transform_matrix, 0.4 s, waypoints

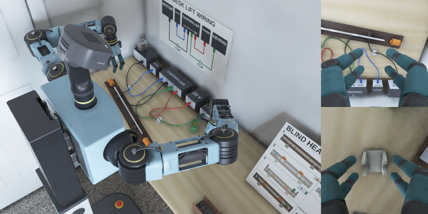R 527 -137 32, -1 0 -100, 94 33 -1, 63, tips 19 -40 131, 19 40 131, -19 40 131, -19 -40 131. L 365 404 194, 0 0 -100, -1 100 0, 40, tips 19 28 131, 19 -28 131, -19 -28 131, -19 28 131. Base. Camera -169 -679 1142, 42 55 -72, 80 -60 0
right matrix: -0.327 0.945 -0.006 0.527 0.945 0.327 -0.002 -0.137 0.000 -0.006 -1.000 0.032; gripper: 0.063; thumb: 0.019 -0.040 0.131; index: 0.019 0.040 0.131; middle: -0.019 0.040 0.131; ring: -0.019 -0.040 0.131
left matrix: -1.000 -0.006 0.003 0.365 -0.006 1.000 0.002 0.404 -0.003 0.002 -1.000 0.194; gripper: 0.040; thumb: 0.019 0.028 0.131; index: 0.019 -0.028 0.131; middle: -0.019 -0.028 0.131; ring: -0.019 0.028 0.131
base: 0.000 0.000 0.000

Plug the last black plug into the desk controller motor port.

right matrix: -0.327 0.945 -0.001 0.527 0.945 0.327 -0.002 -0.137 -0.002 -0.001 -1.000 0.012
left matrix: -1.000 -0.006 0.003 0.365 -0.006 1.000 0.002 0.404 -0.004 0.002 -1.000 0.194; middle: -0.019 -0.029 0.131
